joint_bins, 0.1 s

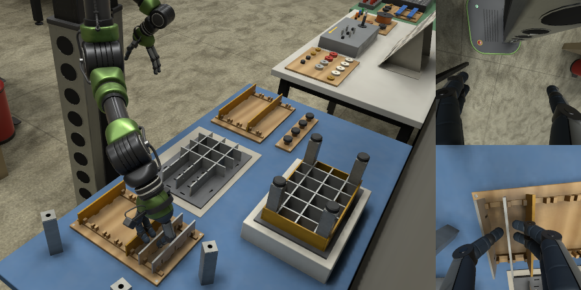R joints 47 4 83 -153 56 -45, 421 -531 55, 0 1 -100, -98 20 1, 15, tips 0 -17 146, 12 15 146, -12 15 146. L joints 3 -62 122 -4 -106 -5, -49 223 78, -10 0 -99, -99 5 10, 126, tips 0 75 145, 12 -74 147, -12 -74 147. Torso joints 788. Base. Camera 727 -1098 822, -24 77 -60, 93 36 9

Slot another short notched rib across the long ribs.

128 128 128 128 128 128 30 128 128 128 128 128 128 128 128 128 128 128 128 128 128 128 255 128 128 128 128 128 128 128 128 128 128 128 128 128
